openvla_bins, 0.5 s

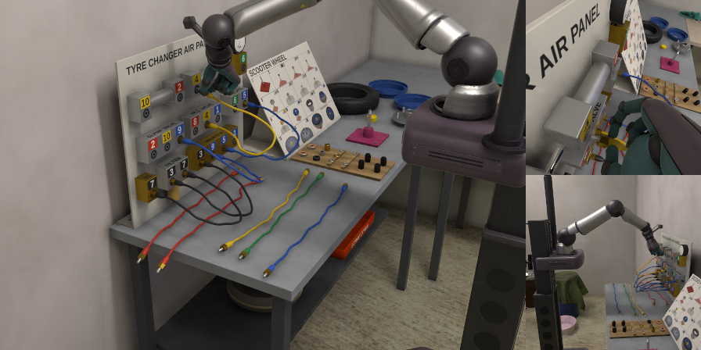R -144 -206 1560, -44 76 48, 53 -21 82, 1, tips 18 36 107, 24 59 108, 6 45 63, -10 43 55, -22 42 50. Base. Camera 1616, 1 -89 -45

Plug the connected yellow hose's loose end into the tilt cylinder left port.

125 129 130 126 149 134 0 129 128 128 129 127 127 128 128 128 128 128 128 128 128 128 128 128 128
